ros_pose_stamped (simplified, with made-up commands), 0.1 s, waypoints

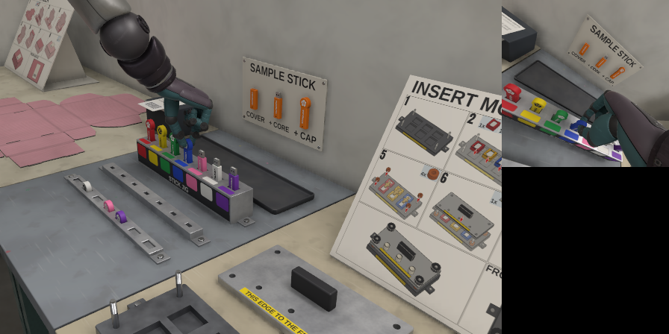R 605 14 99, -1 0 -100, 100 -9 -1, 0, tips 15 36 124, 16 54 125, 7 45 63, -10 43 56, -22 42 51. Base. Camera 145 -735 447, 58 70 -42, 78 -63 1
pose: {position: {x: 0.6050, y: 0.0137, z: 0.0987}, orientation: {x: -0.737, y: -0.676, z: 0.003, w: 0.005}}
gripper: {position: 0.0000}
thumb: {thumb_x: 0.0148, thumb_y: 0.0362, thumb_z: 0.1235}
index: {index_x: 0.0163, index_y: 0.0542, index_z: 0.1252}
middle: {middle_x: 0.0068, middle_y: 0.0447, middle_z: 0.0627}
ring: {ring_x: -0.0099, ring_y: 0.0432, ring_z: 0.0562}
little: {little_x: -0.0216, little_y: 0.0418, little_z: 0.0507}
base: {forward: 0.0000, left: 0.0000, turn_left: 0.000}

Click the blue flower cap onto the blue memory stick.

pose: {position: {x: 0.6046, y: 0.0133, z: 0.1071}, orientation: {x: -0.734, y: -0.679, z: 0.005, w: 0.006}}
thumb: {thumb_x: 0.0191, thumb_y: 0.0643, thumb_z: 0.1108}
index: {index_x: 0.0223, index_y: 0.0251, index_z: 0.1091}
middle: {middle_x: 0.0067, middle_y: 0.0447, middle_z: 0.0625}
ring: {ring_x: -0.0100, ring_y: 0.0429, ring_z: 0.0564}
little: {little_x: -0.0211, little_y: 0.0410, little_z: 0.0512}
base: {forward: 0.0003, left: 0.0004, turn_left: 0.000}
